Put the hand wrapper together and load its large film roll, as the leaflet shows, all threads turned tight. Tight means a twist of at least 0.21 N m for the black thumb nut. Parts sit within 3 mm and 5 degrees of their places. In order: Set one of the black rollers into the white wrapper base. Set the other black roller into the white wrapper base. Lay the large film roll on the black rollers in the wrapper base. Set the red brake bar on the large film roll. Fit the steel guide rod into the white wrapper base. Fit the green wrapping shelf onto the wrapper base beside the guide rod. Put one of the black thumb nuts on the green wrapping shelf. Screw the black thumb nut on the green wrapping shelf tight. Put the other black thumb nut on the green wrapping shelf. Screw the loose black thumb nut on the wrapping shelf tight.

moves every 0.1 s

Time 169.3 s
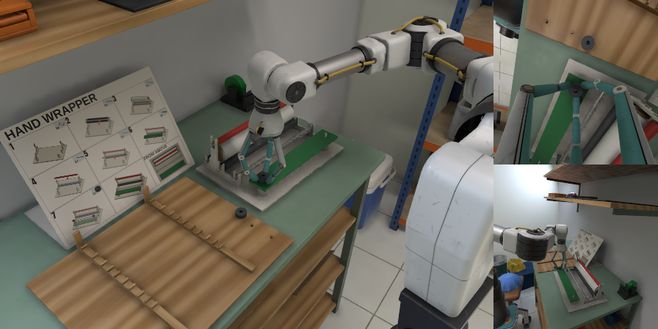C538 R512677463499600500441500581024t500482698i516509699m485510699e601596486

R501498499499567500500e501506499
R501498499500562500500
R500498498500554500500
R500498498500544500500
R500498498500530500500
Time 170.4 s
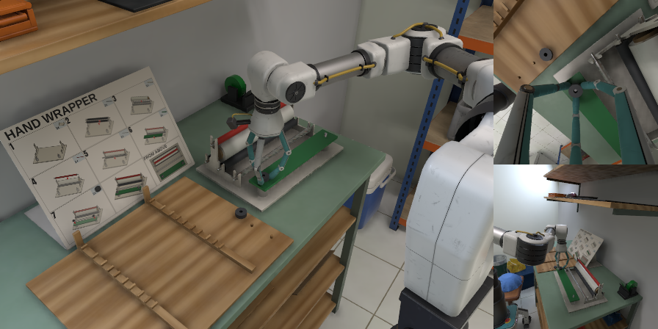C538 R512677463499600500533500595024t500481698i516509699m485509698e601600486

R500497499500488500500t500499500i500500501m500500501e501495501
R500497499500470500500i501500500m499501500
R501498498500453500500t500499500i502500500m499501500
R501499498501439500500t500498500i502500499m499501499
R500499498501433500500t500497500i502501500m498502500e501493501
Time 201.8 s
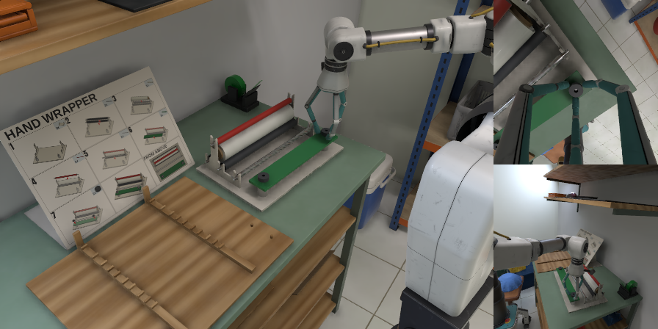C538 R559676515500600499593499464031t500478700i520511699m481511699e644588483

R500499499500503500500t500504500i496498500m504498500
R500498498501505500500t500503499m503498499
R500498498501511500500t500509497i490494497m510494497e500498500
R500499498500529500500t500514495i483490493m517490493
R500499499500548500500t500515495i481489492m517490493
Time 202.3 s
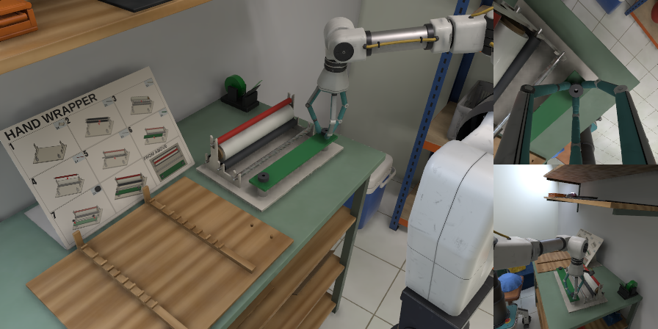C538 R559676514500600499585500447025t500481699i518510699m485509698e644588483

R500498499500562500500t500515495i480490492
R500498499500569500500e500501500
R500498498500571500500m516490494
R500498498500572500500t500515495
R501498498500573500500i480489492m517489493e500501500
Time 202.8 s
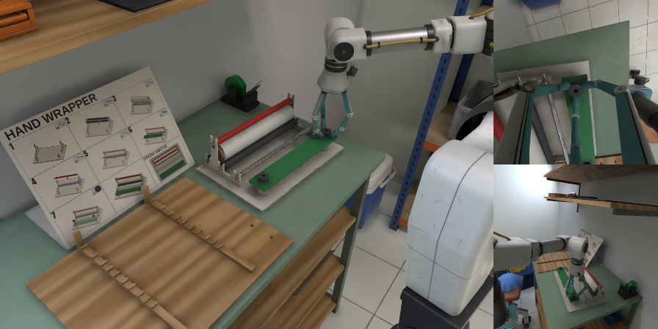C538 R558676515500600500507500400024t500482699i517510699m485508698e644588483

R501498498500573499500t500516495i479488492m518489493
R500498498500573499500t500517495m519490493
R500498497500573499500e500500500
R500498497500573500500
R500498497500573500500
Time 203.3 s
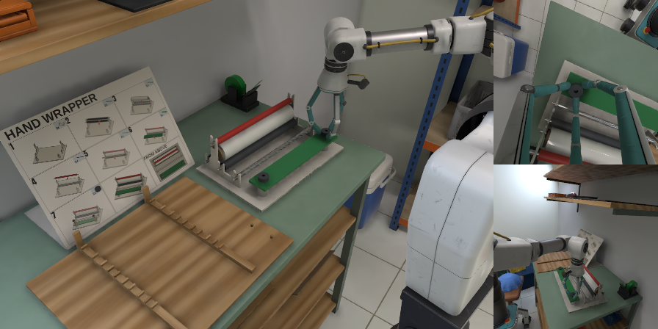C538 R559676515500600500419500441024t500482699i517509699m485509699e644589483

R500498497500573500500e500501500
R500498497500573500500
R499498497500573500500m519487492
R499498497500573500500e500500500
R499498497499573500500
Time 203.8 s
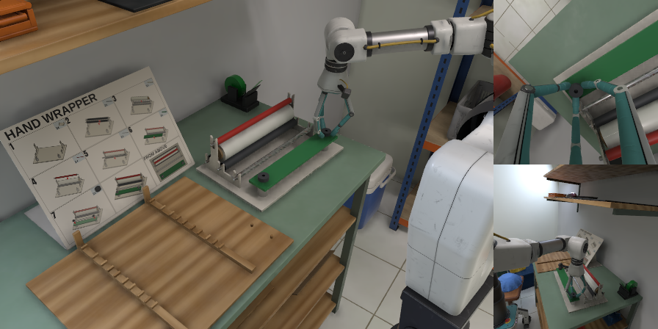C538 R559676515500600500407500536024t500482699i517509699m485509699e644589483

R499498497499573500500
R499498497500572500500
R499498497500572500500e500501500
R499498497500573500500
R499498498500573500500
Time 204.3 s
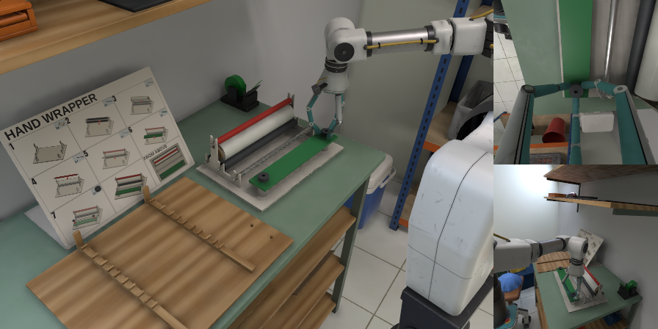C538 R559676515500600500481500598024t500482699i517509699m485509699e644589483

R499498498500573500500
R499498498500573500500e500500500
R499498498500573500500
R499498498500573500500
R499498498500573500500
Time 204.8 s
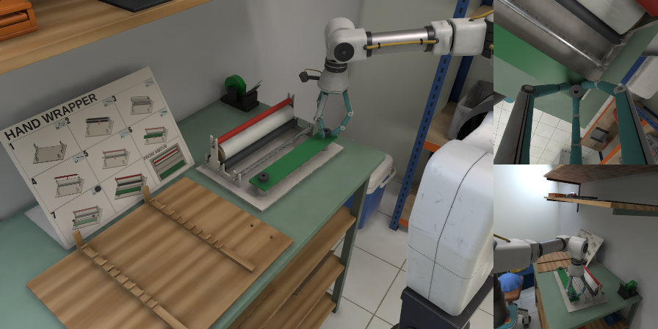C538 R559676514500600499572501569024t500482699i517509699m485510699e644590482

R499498498500569500500t500515495m518487492e500501500
R499498498500550500500
R500498499500529500500
hold
Ri478489491m518486492
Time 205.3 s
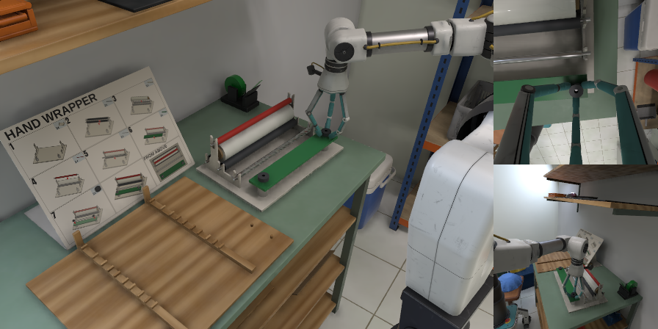C538 R559677515500600499598501522024t500482699i517509699m485509699e644590482

hold
hold
R500498498500495500500t500508498i489494497m509493497
R500497498500488500500t500501500i500499500m501500500
R501497498501470500500t500499500i501500500m500501500
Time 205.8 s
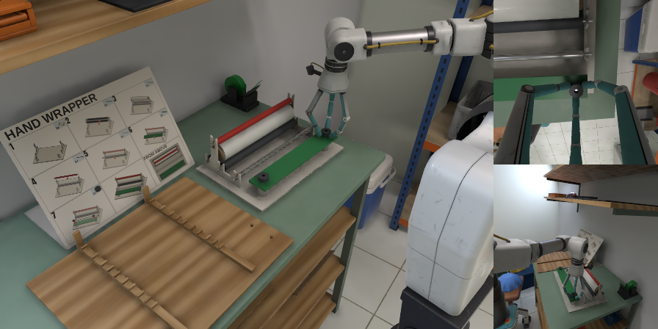C538 R559676515500600499596501529027t500481699i518511699m483510699e644590482

R501498499501451500500t500499500i501500500m499501500
R501498499501437500500t500498499i501500499m499501499e501497500
R500498499500431500500t500498500i502501500m498501500
R500498498500428500500t500494500i504502500m496503500
R500498498500428500500m496502501
